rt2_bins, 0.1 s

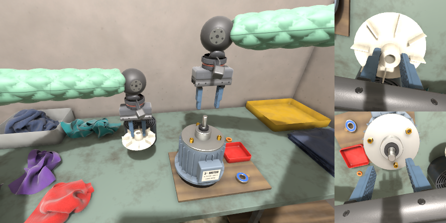R 544 -329 318, 0 0 -100, 22 98 0, 52. L 665 -111 174, 0 0 -100, 22 98 0, 33. Camera 146 -35 568, 81 -31 -50, -36 -93 0

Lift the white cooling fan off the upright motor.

0 128 128 127 128 128 128 135 128 128 109 128 128 128 202
